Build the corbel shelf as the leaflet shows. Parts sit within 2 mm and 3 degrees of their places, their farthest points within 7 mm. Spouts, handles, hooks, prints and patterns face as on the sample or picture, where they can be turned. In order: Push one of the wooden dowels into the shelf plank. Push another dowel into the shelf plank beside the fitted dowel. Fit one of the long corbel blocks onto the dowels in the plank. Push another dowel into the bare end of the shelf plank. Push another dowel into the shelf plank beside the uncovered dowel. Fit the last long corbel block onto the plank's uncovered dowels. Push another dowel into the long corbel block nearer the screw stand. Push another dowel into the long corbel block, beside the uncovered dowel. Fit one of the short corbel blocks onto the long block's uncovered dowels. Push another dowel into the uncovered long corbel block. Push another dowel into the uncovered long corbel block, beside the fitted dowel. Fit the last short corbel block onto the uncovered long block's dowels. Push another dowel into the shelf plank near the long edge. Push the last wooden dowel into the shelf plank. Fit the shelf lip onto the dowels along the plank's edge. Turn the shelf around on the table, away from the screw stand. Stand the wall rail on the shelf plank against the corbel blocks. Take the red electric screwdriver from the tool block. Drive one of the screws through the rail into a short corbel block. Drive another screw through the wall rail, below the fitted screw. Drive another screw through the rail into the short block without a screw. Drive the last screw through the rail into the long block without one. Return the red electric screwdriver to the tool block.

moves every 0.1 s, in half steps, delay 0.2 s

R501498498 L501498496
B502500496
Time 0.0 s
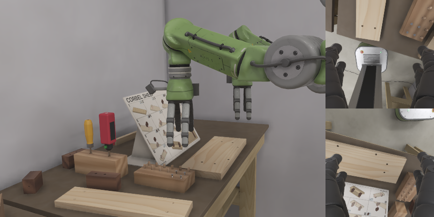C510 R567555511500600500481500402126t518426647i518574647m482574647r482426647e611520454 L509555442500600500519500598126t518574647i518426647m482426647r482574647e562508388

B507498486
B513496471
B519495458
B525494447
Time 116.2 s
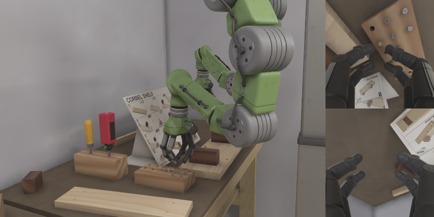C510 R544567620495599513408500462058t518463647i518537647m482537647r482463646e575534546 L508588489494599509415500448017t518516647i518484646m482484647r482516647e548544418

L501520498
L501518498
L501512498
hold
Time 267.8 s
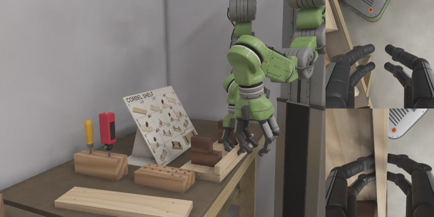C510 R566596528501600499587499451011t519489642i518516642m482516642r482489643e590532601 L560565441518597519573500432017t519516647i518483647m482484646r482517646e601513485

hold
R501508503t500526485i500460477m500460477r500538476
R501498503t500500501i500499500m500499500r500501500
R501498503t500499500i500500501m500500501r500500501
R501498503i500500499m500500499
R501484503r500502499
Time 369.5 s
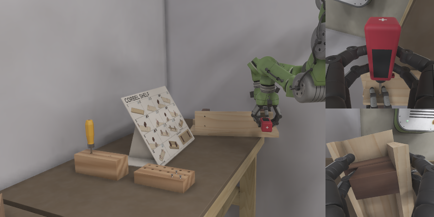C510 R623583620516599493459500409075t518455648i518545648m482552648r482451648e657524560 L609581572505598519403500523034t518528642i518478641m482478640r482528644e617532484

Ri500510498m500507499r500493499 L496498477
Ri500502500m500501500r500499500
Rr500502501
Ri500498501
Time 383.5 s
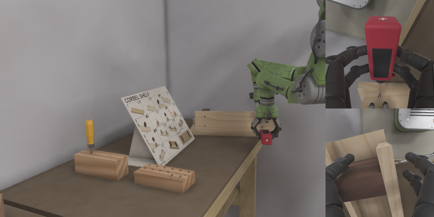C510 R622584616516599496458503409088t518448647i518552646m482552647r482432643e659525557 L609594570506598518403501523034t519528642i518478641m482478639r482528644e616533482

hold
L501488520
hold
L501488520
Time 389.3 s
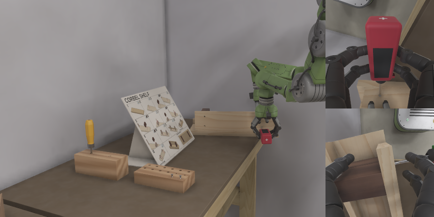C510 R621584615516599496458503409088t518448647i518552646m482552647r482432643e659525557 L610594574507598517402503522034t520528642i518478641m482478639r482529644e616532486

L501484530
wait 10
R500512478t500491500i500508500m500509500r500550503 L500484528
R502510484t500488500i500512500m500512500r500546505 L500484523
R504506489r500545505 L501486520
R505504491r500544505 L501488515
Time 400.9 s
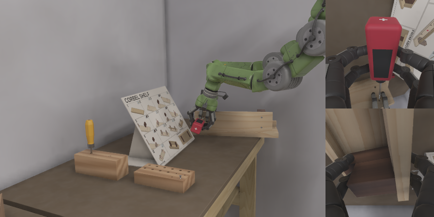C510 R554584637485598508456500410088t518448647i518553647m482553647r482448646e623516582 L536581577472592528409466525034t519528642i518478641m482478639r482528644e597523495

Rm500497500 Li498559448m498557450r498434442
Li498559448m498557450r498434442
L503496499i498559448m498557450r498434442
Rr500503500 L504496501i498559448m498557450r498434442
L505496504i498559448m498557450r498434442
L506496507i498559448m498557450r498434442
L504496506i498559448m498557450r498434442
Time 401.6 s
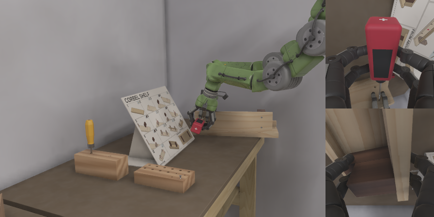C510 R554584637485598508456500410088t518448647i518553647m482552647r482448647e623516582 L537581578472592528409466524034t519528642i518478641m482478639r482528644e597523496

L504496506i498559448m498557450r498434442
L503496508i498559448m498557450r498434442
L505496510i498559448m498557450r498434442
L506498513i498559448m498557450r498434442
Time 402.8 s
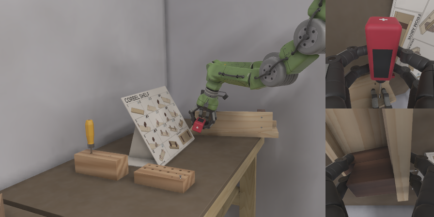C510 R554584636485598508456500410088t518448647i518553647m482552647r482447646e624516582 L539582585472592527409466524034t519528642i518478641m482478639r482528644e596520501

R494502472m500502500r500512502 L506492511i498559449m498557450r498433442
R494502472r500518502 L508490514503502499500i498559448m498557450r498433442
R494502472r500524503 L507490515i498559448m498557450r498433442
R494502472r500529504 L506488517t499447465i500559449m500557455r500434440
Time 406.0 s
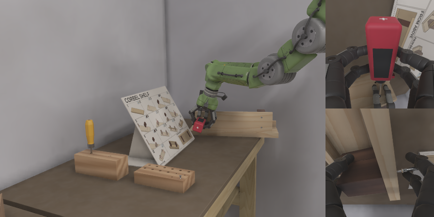C510 R551584632484598509455501411089t518448647i518553647m482552647r482435644e623517580 L539582587474593527408468524034t518528642i518478641m482478639r482528644e595519503

hold
hold
L509486523
hold
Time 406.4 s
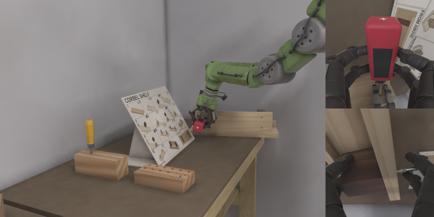C510 R551584632484598509455501411089t518448647i518553647m482552647r482435644e623517580 L539582587474593527408468524034t518528642i518478641m482478639r482528644e595519503

hold
L509486523
hold
L509486523
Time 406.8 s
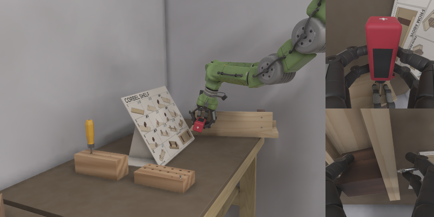C510 R551584632484598509455501411089t518448647i518553647m482552647r482435644e623517580 L539582587474593527408468524034t518528642i518478641m482478639r482528644e595519504

hold
R495506468 L509486523
hold
L507486522
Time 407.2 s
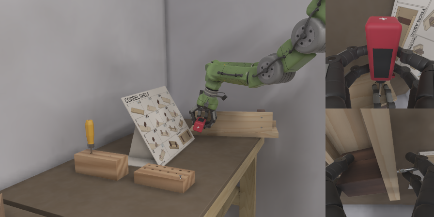C510 R551584632484598509455501411089t518448647i518553647m482552647r482435644e623517580 L540582588474593527408468524034t518528642i518478641m482478639r482529644e595518504

L507486522
hold
L507486520502504505500
hold
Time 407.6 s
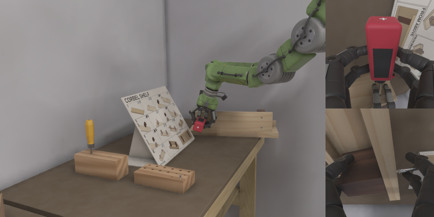C510 R551584632484598509455501411089t518448647i518553647m482552647r482435644e623517580 L540582588474593527408468524034t518528642i518478641m482478639r482528644e594518504

hold
hold
hold
R499506470 L507488522
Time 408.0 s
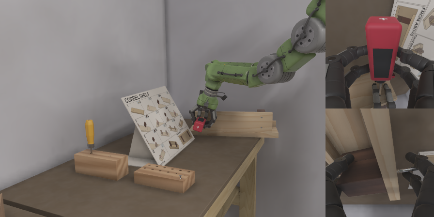C510 R551584632484598509455501411089t518448647i518553647m482552647r482435644e623517580 L540582588474593527408468524034t518528642i518478641m482478639r482529644e595518504

L508486524
R499506470 L510486525
R499506470
R499506470 L510486525
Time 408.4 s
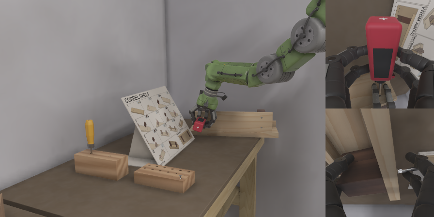C510 R551584632484598509455501410089t518448647i518553647m482552647r482435644e623517580 L539582588474593527408468524034t518528642i518478641m482478639r482528644e594518505

R498506471
R498506471 L508484524
L508486524
R498506471 L508486524
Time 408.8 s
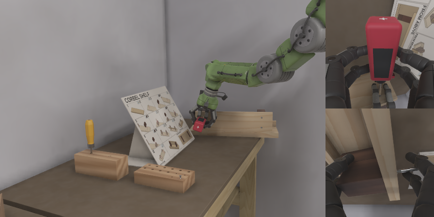C510 R552584632484598509455501410089t518448647i518553647m482552647r482435644e624517580 L540582589474593527408468524034t518528642i518478641m482478639r482529644e594518505

L510486525
hold
R498506471 L508486524
hold
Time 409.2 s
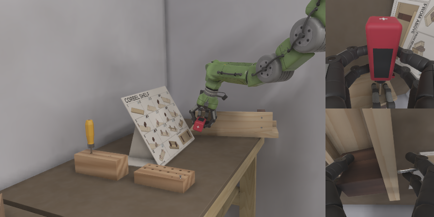C510 R552584633484598509455501411089t518448647i518553647m482552647r482435644e624517580 L540582590474593526408468524034t518528642i518478641m482478639r482529644e594517506

hold
L509486523
hold
hold
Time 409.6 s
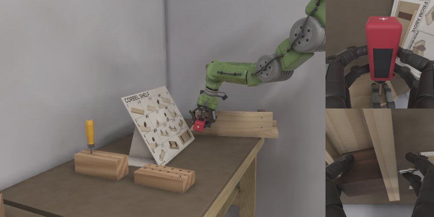C510 R552584633484598509455501411089t518448647i518553647m482552647r482435644e624517580 L540582590475593526408468524034t518528642i518478641m482478639r482529644e594517506

hold
L507484522
hold
hold
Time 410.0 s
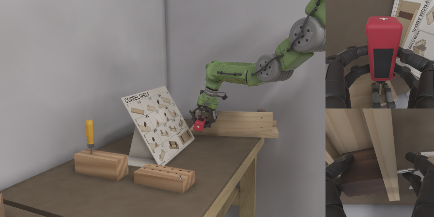C510 R552584633484598509455501411089t518448647i518553647m482552647r482434644e624517580 L540582591475593526408468524034t518528642i518478640m482479638r482529644e594517506

L507486522
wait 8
R497504475t500491500i500508500m500509500r500547501 L506486519
R499504480t500490500i500509500m500510500r500545503 L506486517
R501504485m500509500 L506488513
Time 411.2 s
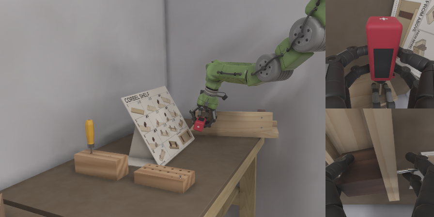C510 R552584633484598509455501411089t518448647i518553647m482552647r482434644e624517580 L540582591475593526408469524034t518528642i518478640m482479638r482529644e594517507

R502504490r500543503 L505490510
R502504494 L503492508
R503504497 L502492505
R504504501 L501492503
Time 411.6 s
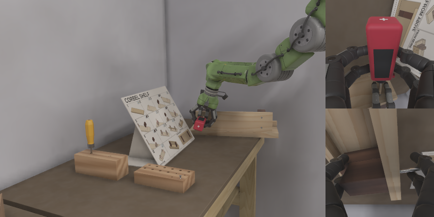C510 R553584634484598509455501411107t518439647i518561647m482561647r482439646e624517581 L540582591475593527408468524034t518528642i518478640m482479639r482529644e594517506

R504504501t500505500i500498500m500498500r500516501 L501494498
R503502499t500507500i500493500m500493500r500498499 L501496496
R501500496i500491500m500491500r500491498 L501496492
Ri500496500m500496500r500491498 L500496483
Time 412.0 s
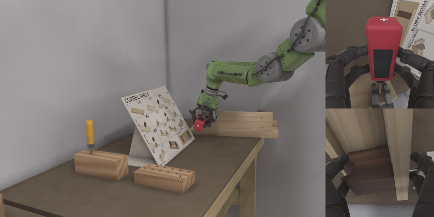C510 R554584637485598509455501411106t518439647i518561647m482561647r482450649e624516582 L540582590474593527409467524034t518529642i518478640m482479639r482529644e594517506

Rt500502500i500496500m500496500r500493499 L497498475
Rt500502500r500496499 L494496470
Rt500504500i500492500m500492500r500508500 L492494469
R503498499t500525499i500463496m500463496r500540497 L498498478
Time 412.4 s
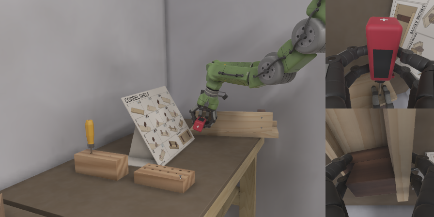C510 R554585637485598508456500410093t518445647i518554647m482554647r482442647e623516583 L540582588473592528409466525034t518529642i518478641m482478639r482528644e595519503

Rt500501500i500501500m500501500r500503500 L499498491
Rt500501500i500494499m500491500r500508500
Rt500487500i500512499m500505499r500501499
Ri500509499r500502499
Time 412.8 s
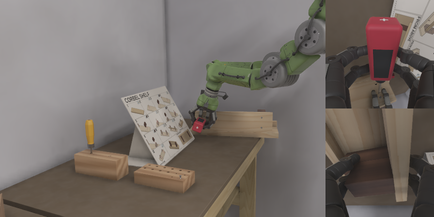C510 R554585637485598508456500410065t518461647i518542647m482548647r482447647e623516583 L539582584473592528409466525034t518529642i518478641m482478639r482529644e596521500

Ri500511500m500504500
Ri500503500m500502500r500502500 L500494489497500501500
Rm500499500 L497490480493500502500
Ri500498500 L493484463489498502500
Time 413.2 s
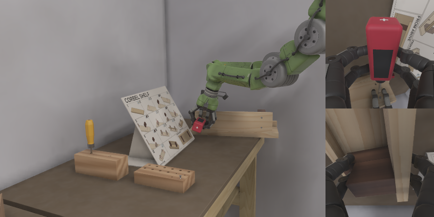C510 R554585637485598508456500410088t518448647i518553647m482553646r482447646e623516583 L539582584473592528409466525034t518529642i518478641m482478639r482529644e596521500

Rr500502501 L488478442479498505500
L484472423470498506500
Rr500503501 L481466409465498508500
L478464402462498509500t501447466i500559450m500558454
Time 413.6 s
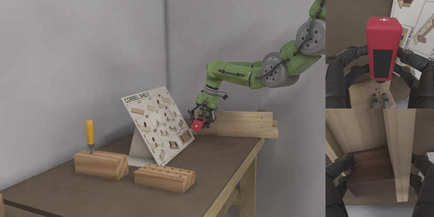C510 R554585637485598508456500410089t518448647i518553647m482552646r482447646e623516583 L537579576471594519410466527034t518529642i518478641m482478639r482528644e596521499

L476464399460496508500
L476464399459496508500
Rr500503500 L476464399459496508500
L476464399459496508500
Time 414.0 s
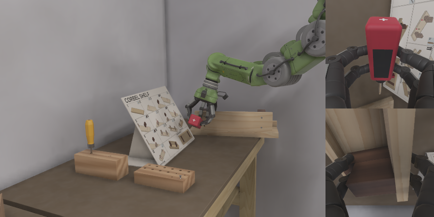C510 R554585637485598508456500410089t518448647i518552647m482552646r482447647e623516583 L532572556465593493411469534034t519528642i518478641m482478639r482529644e597519495

L476464399459496508500
L477466397459496508500
L477466397459498508500
L477466397457496507500
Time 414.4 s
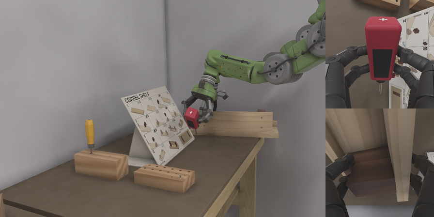C510 R554585637485598508456500410089t518448647i518552647m482552646r482448647e623516583 L526565534460585466412475540034t520528642i518478641m482478639r482529644e597517493

L476468399457496507500
Re497500503 L477468397459496508500e498490482
Rm500499501e497502503 L477466397459496508500e500492478
L477466397459496508500
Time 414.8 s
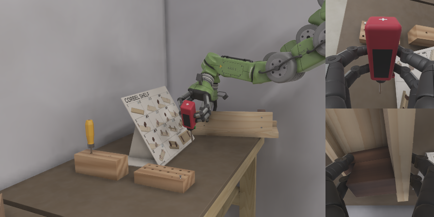C510 R554585637485598508456500410089t518448647i518552647m482553646r482448647e623516583 L521558512457569441412484545034t520528642i518478641m482478639r482529644e597516488

L477468397459496508500
Rm500498500 L476470399460496508500
L478474402460496508500i500559449m500557453
L481488414466496506500
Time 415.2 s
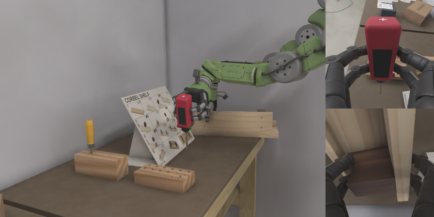C510 R554585637485598508456500410089t518448647i518552647m482553647r482448647e623516583 L515550489456547423411492546034t520528642i518478641m482478639r482529644e598516483

Rm500498500 L487506433473498505500
L491520456481498504500
L497532475489498502500
L500530489
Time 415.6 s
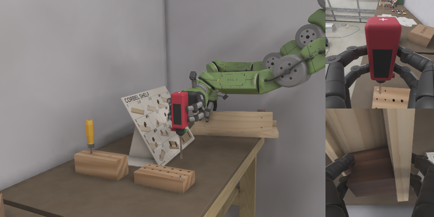C510 R554585637485598508456500410089t518448647i518552647m482552647r482448647e623516583 L511548471457525413410500544034t520528642i518478641m482478639r482529644e598518478

L501520496
L503508499
hold
hold
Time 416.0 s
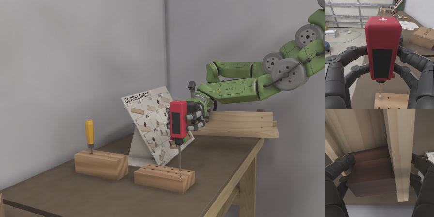C510 R554585637485598508456500410089t518448647i518552647m482552647r482448647e623516583 L510554468458520412410501543034t520528642i518478641m482478639r482529644e596520478

L503504499
L504508501
L504510501
Rm500497500 L503508499
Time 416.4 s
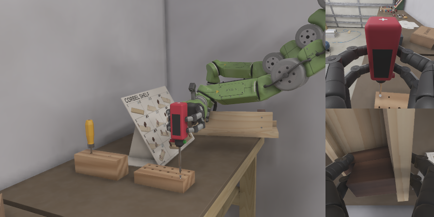C510 R554585637485598508456500410089t518448647i518552647m482552647r482448647e623516583 L510555468458520412410501544034t520528642i518478641m482478639r482529644e596520478

L501508498
L503510499
L503510499
L503510497
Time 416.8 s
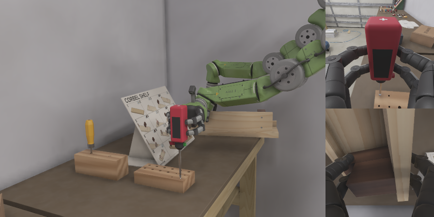C510 R554585637485598508456500410089t518448647i518552647m482552647r482448647e623516583 L510557468457520412410501544034t520528642i518478641m482478639r482529644e596521479

L501510496
Lt498447467m501557452r501434441
Rm500497499
Rr500503499 L504508495
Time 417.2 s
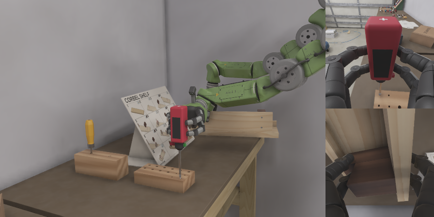C510 R554585637484598508456500410089t518448647i518552647m482552647r482448647e623516583 L510557469457519412410501544034t520528642i518478641m482478639r482529644e595521479

L504504495
L504498495
Rr500502500 L504488495
Rm500497501 L503478497
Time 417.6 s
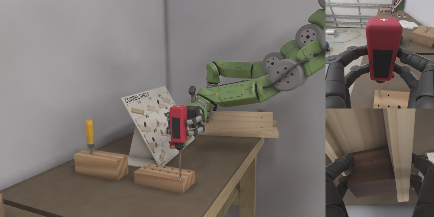C510 R554585637485598508456500410089t518448647i518552647m482552646r482448646e623516583 L510557469457520412410501544034t517529642i518478641m482478639r482528644e595521479

Rr500503501 L503466497
L503462499
Rm500498501 L503468499
L503476499
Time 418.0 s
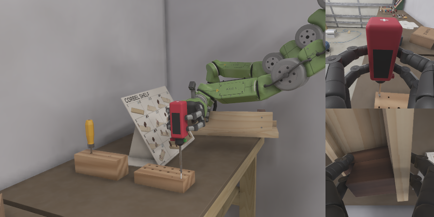C510 R554585637485598508456500410089t518448647i518552647m482552646r482447646e623516583 L510552468457520412410501544034t517529642i518478641m482478639r482528644e597520478

Rr500503501 L503470503502500501500
L505462510504500500500
L508466524511502498500
L513478544519502496500
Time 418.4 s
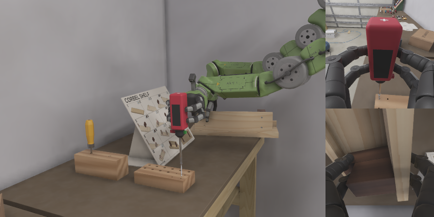C510 R554584637485598508456500410089t518448647i518552647m482552647r482448646e623516583 L510547469457521412410501544034t517529642i518478641m482478639r482528644e598519478

L517500567526504495500
Rr500504500 L520518583534504494500
L523532590539504493500
L523536590540504492500
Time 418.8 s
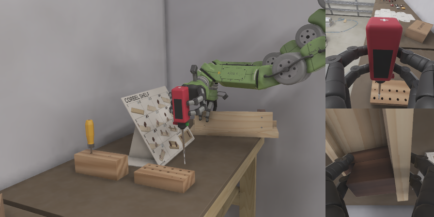C510 R554584637485598508456501410089t518448647i518552647m482552647r482448647e623516583 L513545481456536418411496546034t517529642i518478641m482478639r482528644e598516480

L525538593540504492500
L525538593541504492500
L525538593541504492500
L523538590541504492500
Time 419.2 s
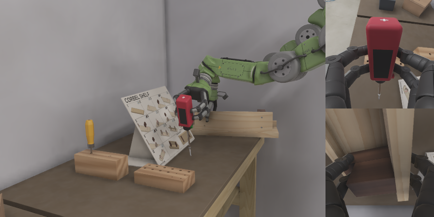C510 R554585637485598508456501410089t518448647i518552647m482552647r482448647e623516583 L518553502457561433412488546034t517529642i518478641m482478639r482528644e597515485

Rm500497500 L523540592541504492500t502447467i500559448m500557450r500434443
Rr500503500 L523540590542504490500
L523540590544504491500
L523538592543504493500
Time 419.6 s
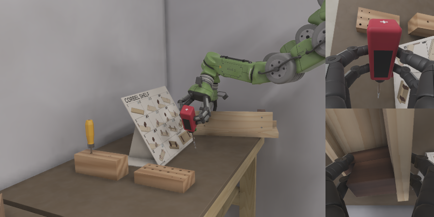C510 R554585637485598508456500410089t518448647i518552647m482552647r482448647e623516583 L523563522460580455412480544034t518528642i518478641m482478640r482528644e597517489

L523538592541504492500
L523540590541504492500
L522542590544504491500
Rm500497500 L522540590544504491500
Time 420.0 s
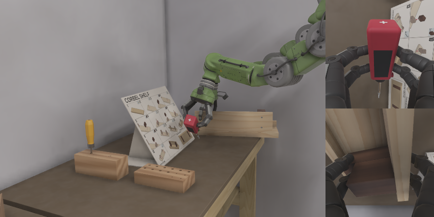C510 R554585637485598508456500410089t518448647i518552647m482552647r482448647e623516583 L527573544464592482412473539034t519528642i518478641m482478640r482528644e596519492

L522540588541504492500
L524542584540502492500
L521546574535502492500
L515546561529502496500
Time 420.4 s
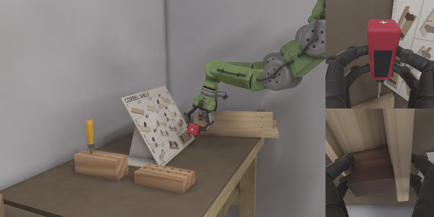C510 R554585637485598508456500410089t518448647i518552647m482552647r482448647e623516583 L532582564470595511411468533034t519528642i518478641m482478640r482528644e596522494

L511540543520502497500
L509530527511500498500i500559447m500557448r500434444
L505516515506500500500
L503504508
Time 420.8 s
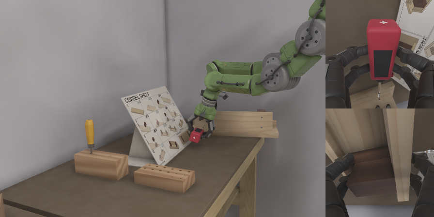C510 R554585637485598508456500410089t518448647i518552647m482552647r482448647e623516583 L535592577474593527410466528034t519528642i518478641m482478640r482528644e595524496

Rm500497500
Rr500502500
hold
hold
hold
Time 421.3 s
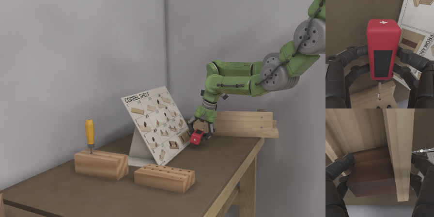C510 R554585637485598508456500410089t518448647i518552647m482552646r482448646e623516583 L536594579473592529410466528034t519528642i518478641m482478640r482528644e595523497

Rm500497500r500503500 L500492496
L496488494
hold
hold
L502496501
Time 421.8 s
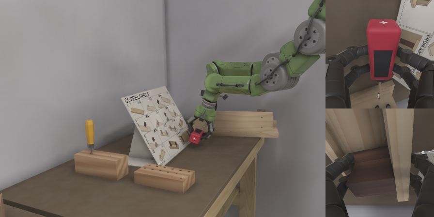C510 R554585637485598508456500410089t518448647i518552647m482552646r482448646e623516583 L535593579473592529410465528034t519528642i518478641m482478640r482528644e595523497

L504496506
L505496508
L505498508
Rr500503501 L506498511
